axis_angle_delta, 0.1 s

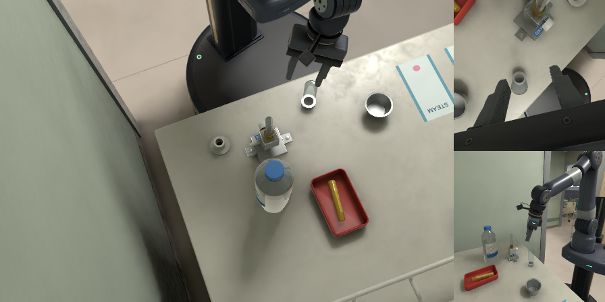R 423 -179 178, 6 -30 -95, -73 -67 16, 53. Camera 794 -548 1222, -30 13 -95, 57 82 -7

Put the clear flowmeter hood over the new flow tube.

position: 0.0 1.9 -2.0; rotation: 0.90 0.29 0.33 14.2
